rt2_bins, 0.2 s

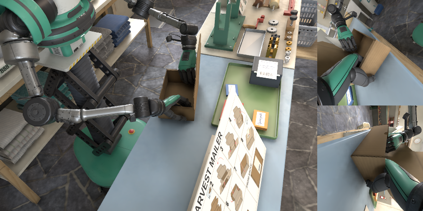R 556 -107 22, 68 13 -72, -17 99 3, 8, tips 14 37 122, 21 58 124, 4 61 125, -13 61 121, -27 65 109. L 508 110 20, 28 2 -96, 6 100 3, 13, tips 15 -33 125, 21 -62 125, 4 -60 125, -12 -61 121, -27 -64 109. Base. Camera 778 -721 784, -32 61 -73, 92 39 -9

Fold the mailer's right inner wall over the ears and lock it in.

0 128 127 133 127 132 128 255 128 129 128 128 127 128 128 128 128 128 128 128 128 128 128 128 128 128 128 128 128 209 128 128 128 128 128 128 128 128 128 128 128 128 128 128 128 128 128 128
